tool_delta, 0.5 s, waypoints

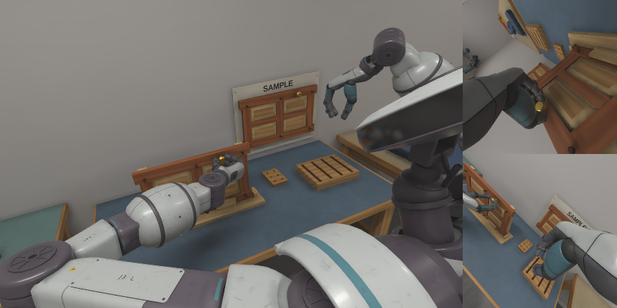R 351 374 883, 1 100 0, -64 1 77, 20, tips 21 38 154, 34 78 155, 9 78 155. L -81 532 876, -37 2 93, -91 -19 -36, 23, tips 22 -35 153, 34 -79 154, 9 -78 153. Base. Camera 1610, -4 50 87, 100 9 0

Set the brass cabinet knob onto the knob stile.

R500500500500500500501t500500500i500500500m500500500 L500498500497502588485t500487497i499509497m500503499
